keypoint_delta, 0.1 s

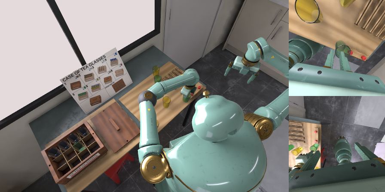R 472 749 563, -1 100 1, 89 1 -45, 110. L 231 949 581, 5 100 6, 58 -7 81, 18. Base. Camera 1066, -4 85 52, 100 5 0

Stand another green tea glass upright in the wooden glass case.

R500500500 L500509500499501499499501499 B500500500
